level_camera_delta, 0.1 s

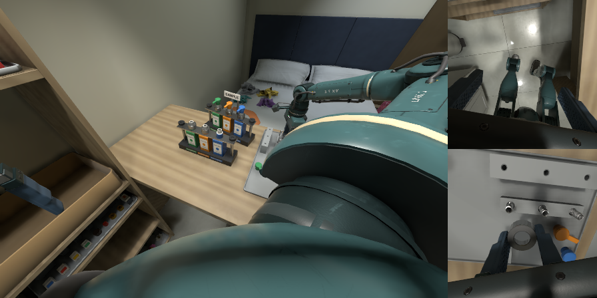R 291 446 530, -1 100 1, 6 -1 100, 37. L -295 216 55, 0 100 0, 71 0 71, 110. Base. Head -45 45. Camera 546, 0 71 71, 100 0 0

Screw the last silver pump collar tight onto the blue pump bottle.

R457481496500464501496 L500500500 B500500500 E501500
